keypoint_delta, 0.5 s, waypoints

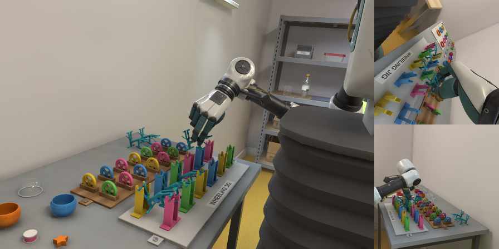R 57 235 727, -36 93 11, -41 -5 -91, 1, tips 15 38 124, 23 54 125, 6 55 125, -10 43 56, -22 41 51. Base. Camera 359, 3 26 96, 100 -10 0

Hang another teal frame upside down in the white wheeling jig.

R520501492501501489505501497t500510497i499497499m499495498r500499500l501500501 B500500500
